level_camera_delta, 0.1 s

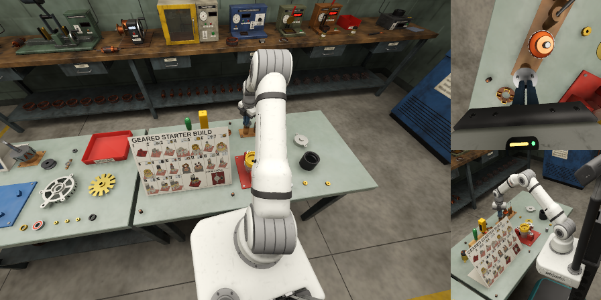R 121 680 716, 0 100 0, 63 0 -78, 4. Base. Head -15 53. Camera 782, 0 80 60, 100 0 0

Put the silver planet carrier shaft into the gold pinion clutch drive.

R500474500500500500496 B500500500 E500500
